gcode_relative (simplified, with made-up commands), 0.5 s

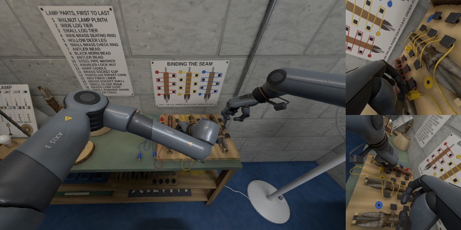R 531 -271 922, 0 0 -100, 45 90 0, 4, tips 18 32 107, 25 60 109, 6 44 75, -13 40 67. L 507 -35 819, 4 42 -90, -99 -10 -9, 0, tips 15 -40 107, 24 -50 109, 6 -45 63, -14 -43 56. Base. Head 0 40. Camera 136 0 1280, 77 0 -64, 0 -100 0

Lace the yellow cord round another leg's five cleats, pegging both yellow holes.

T1 G91 G1 X0.0 Y0.0 Z0.0 A0.0 B0.0 C0.0 S4.2
T2 G91 G1 X-21.6 Y4.1 Z35.5 A-0.2 B0.4 C-5.6 S0.0
